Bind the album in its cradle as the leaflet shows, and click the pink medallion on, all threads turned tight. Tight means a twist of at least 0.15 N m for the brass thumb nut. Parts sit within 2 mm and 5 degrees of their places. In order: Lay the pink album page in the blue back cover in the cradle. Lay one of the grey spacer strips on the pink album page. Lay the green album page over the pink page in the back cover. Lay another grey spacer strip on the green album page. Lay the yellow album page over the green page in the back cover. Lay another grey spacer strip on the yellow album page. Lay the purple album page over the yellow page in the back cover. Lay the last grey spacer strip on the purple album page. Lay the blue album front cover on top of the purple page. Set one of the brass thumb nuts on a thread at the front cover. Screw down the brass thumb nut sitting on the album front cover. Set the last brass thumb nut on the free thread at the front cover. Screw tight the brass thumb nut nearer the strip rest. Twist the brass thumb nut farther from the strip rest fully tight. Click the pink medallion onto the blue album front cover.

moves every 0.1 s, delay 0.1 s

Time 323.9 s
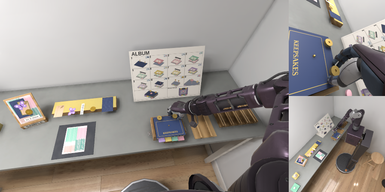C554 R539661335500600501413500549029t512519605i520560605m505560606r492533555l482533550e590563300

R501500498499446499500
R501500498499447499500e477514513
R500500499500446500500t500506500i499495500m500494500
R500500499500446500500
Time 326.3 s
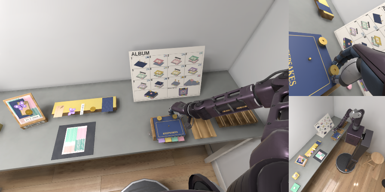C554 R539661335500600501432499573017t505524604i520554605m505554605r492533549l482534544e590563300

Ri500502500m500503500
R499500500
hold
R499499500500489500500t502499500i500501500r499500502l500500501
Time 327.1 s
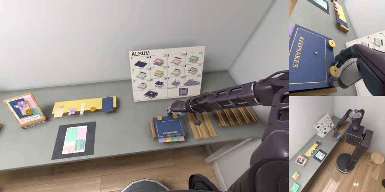C554 R539661335500600501406499534026t508520604i520558605m505558605r492533551l482534545e590564300

R500500499500447500500t504508501
R499499498499459500500t504504500i500496500m500496500e478507516
R499499498499479500500t501500500i500500499m500496500l500500501
R499500498499499500500m500498500
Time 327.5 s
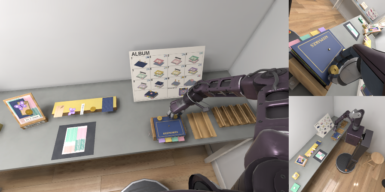C554 R539661335500600501405500470020t513522605i520555606m505555605r492534555l483532550e583568304

R500500498500516500500t501516496i498490498m500495498r500500499l500500499
R500500498500524500500t503529489i497483495m500490495r500500497l500500498
R499500498500527500500t504530487i497483494m500488494l501500498
R498500498500527500500t507532485i497482493m499486493l501500498
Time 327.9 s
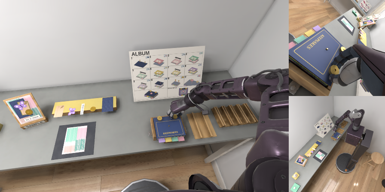C554 R539661335499600500400499491016t509524604i520552606m505554605r492534554l482533549e585568303

R498499499500527500500t510534483i497481492m499484492r500500498l501500498
R498499499500527500500t513535482m499483491r500500498l500500498
R498499499500527500500t515535482r500500498l500500498
R498499500500527500500t518534483i497484493m499483492r500500498l500500498
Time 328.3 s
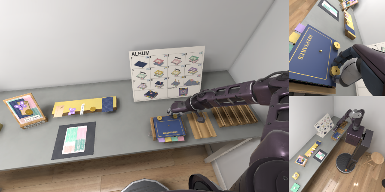C554 R539661334500600500404499530013t502526603i520549605m506554605r492534551l483533546e589566300

R499499500500526500500t520532485i498487494m498484492r500500498
R499499500500527499500t522529487i498489495m497486493r500500498l500501498
R498500500500527499500t522527489i498490496m496487494r500501498
R498500501500521500500t518525490i498492497m497484493e502504497
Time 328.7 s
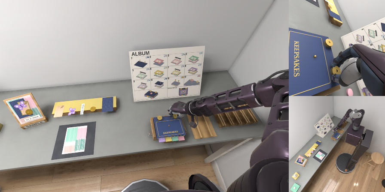C554 R539661334500600500422500563014t506526603i520548604m507556605r492534549l482533544e590563300

R499500500500511500500t516526489l500501499
Rt515527488i498491496r499501499
Ri497490496
Rt496522490i498489496m499485495l500501499
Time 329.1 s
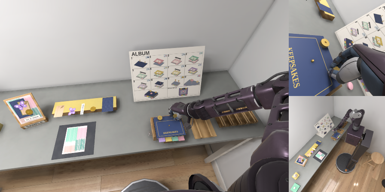C554 R538661334499600500432500573000t522540599i519545603m505552604r492535548l482534543e591564299

Rt494511495m499490496r500501499
Ri499490496
R503499498t494507498i498490497m500492497
R503497498t493502500i498492498m500494498
